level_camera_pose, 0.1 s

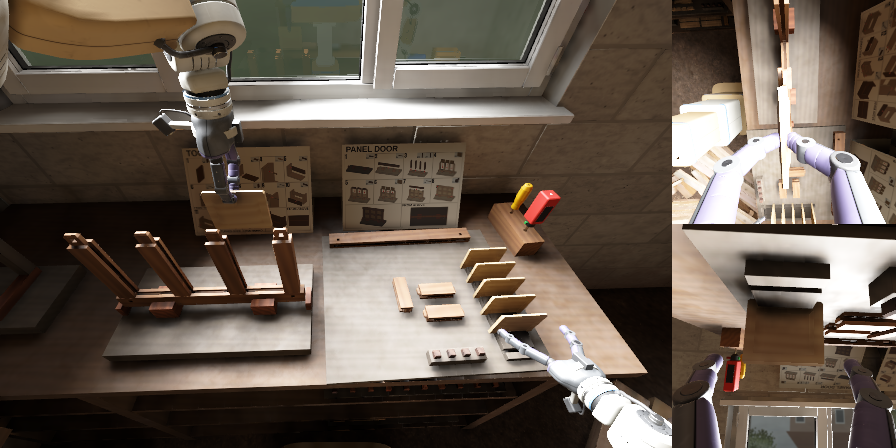R 462 651 277, -5 45 89, -100 0 -6, 126, tips 0 -75 146, 0 74 147. L -185 326 392, -5 100 -3, -3 3 100, 1, tips 0 9 145, 0 -9 146. Base. Head 0 46. Camera 762, 0 72 70, 100 0 0
R615663319495545589400500494126t500500500i500500500 L454581348495600497497503600001t500500500i500500500 B500500500 E500500

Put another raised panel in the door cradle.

R615667324495545589400500494126 L454585348495600496497504600000t500471481i500543467
